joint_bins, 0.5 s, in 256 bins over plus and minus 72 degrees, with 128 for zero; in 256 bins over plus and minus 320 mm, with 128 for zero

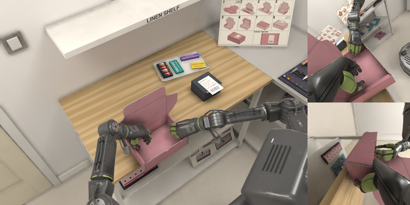R joints 61 48 -81 108 40 -32 -28, 542 -105 808, 73 -5 -68, 5 100 -2, 6, tips 15 40 123, 21 60 125, 4 61 124, -13 62 121, -27 68 109. L joints 77 29 -76 67 112 -72 -62, 548 87 859, -1 -6 -100, 5 100 -6, 25, tips 15 -28 124, 21 -68 126, 4 -66 125, -12 -67 122, -27 -69 109. Torso joints 341. Base. Camera 3 340 1846, 55 -33 -77, -57 -82 -6

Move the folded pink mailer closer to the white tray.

132 128 126 128 137 126 126 1 128 128 128 128 128 128 128 128 128 128 128 128 128 128 128 121 134 130 125 129 127 116 39 128 126 128 128 130 128 128 130 128 128 130 128 128 130 128 128 128 128 128
